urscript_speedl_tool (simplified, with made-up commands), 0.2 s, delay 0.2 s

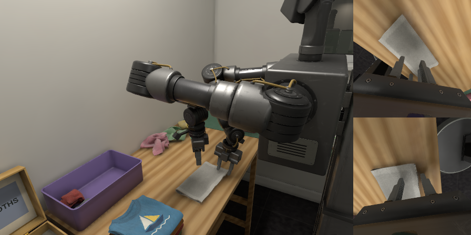R 193 629 901, -14 99 10, 81 17 -57, 44. L 69 531 847, 4 100 8, -3 -7 100, 40. Base. Camera 662, -2 37 93, 100 4 0

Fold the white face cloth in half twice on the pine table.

right: speedl(in_tool([-0.004, -0.013, 0.016, 0.00, 0.00, 0.00]), a=5)
right: rq_move(154)
left: speedl(in_tool([0.000, 0.000, 0.000, 0.00, 0.00, 0.00]), a=5)
left: rq_move(162)
set_base([0.000, 0.000, 0.00])
